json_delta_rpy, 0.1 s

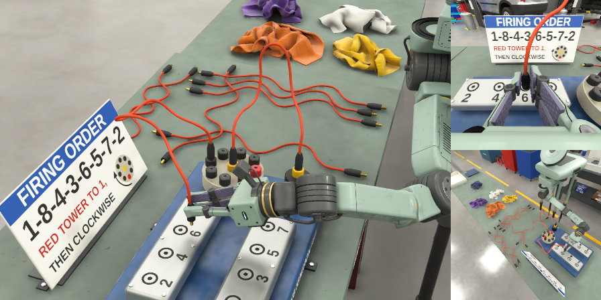R 542 632 143, 93 9 -37, 10 -100 -1, 15. Base. Camera 93 1443 911, 35 -74 -57, -90 -43 0

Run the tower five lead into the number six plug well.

{"arm": {"position": {"x": 5.4, "y": 0.8, "z": -1.1}, "rotation": {"roll": 0.0, "pitch": -0.2, "yaw": 0.0}, "grip": 0.00}}
